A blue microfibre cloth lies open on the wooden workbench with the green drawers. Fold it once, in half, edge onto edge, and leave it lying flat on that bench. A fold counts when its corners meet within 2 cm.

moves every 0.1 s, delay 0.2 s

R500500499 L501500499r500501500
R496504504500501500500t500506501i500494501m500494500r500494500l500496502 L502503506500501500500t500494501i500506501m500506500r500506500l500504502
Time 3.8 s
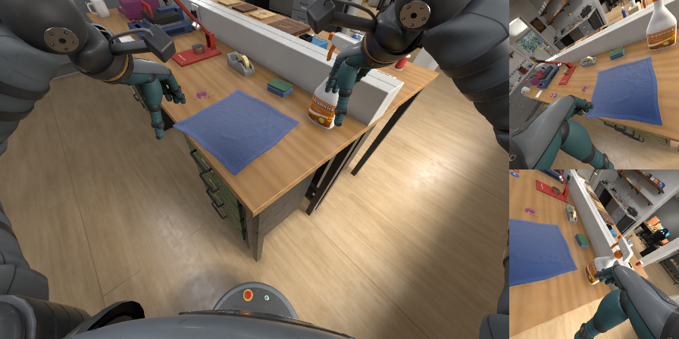C554 R544559338500600500511500599096t515488623i521606624m504606625r487607622l472604602e591541279 L455563334500600500489500401096t515512623i521394624m504394625r487393622l472396602e402548280

R490510512500502500500t500511501i500489501m500488500r500488500l500491504 L504509518500502500500t500489501i500511501m500512500r500512500l500509504
R483516521500504500500t500511501i500488501m500488500r500488500 L506515530500505500500t500489501i500512501m500512500r500512500
R478521527500507500500t500512500i500488500m500488500r500488500 L507520538500509500500t500488500i500512500m500512500r500512500l500504502
R476525529501509500500t500512500i500489500m500488500r500488500l501495503 L507523542501512500500t500488500i500511500m500512500r500512500l501505503
R475528529501510500500t500512500i500489500m500488500r500488500l501491503 L507525543501513500500t500488500i500511500m500512500r500512500l501510503
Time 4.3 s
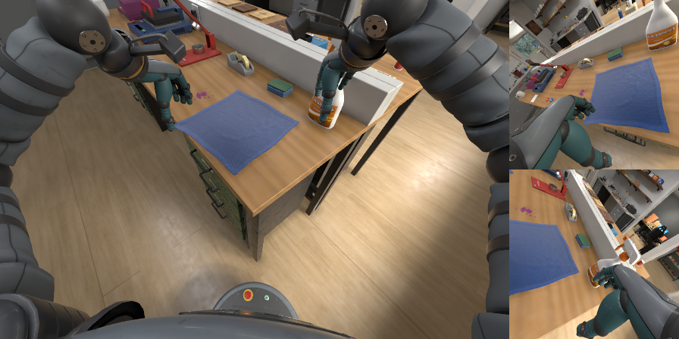C554 R537565347500600499518501598077t515501624i521592626m504593625r488593622l472596606e582543285 L458569346500600499481499402077t515499624i521408626m504407625r488407622l472404606e406551285

R476530528501511500500t500507500i500494500r500493500l501489503 L508527541501514500500t500493500i500506500r500507500l500510503
R477532528501512500500t500510500i500496500m500498500r500495500l500490501 L508529540501514500500t500490500i500504500m500502500r500505500l500509501
R478535527501511500500t500501500m500498500r500498500l500497500 L508531539501513500500t500499500m500502500r500502500l500503500
R479537525501510500500t500503500i500496500m500496500r500496500l500496500 L508534536501512500500t500497500i500504500m500504500r500503500l500504500
R483540521501507501500t500508499i500494499 L507536530501510500500t500492499i500506499l500503500
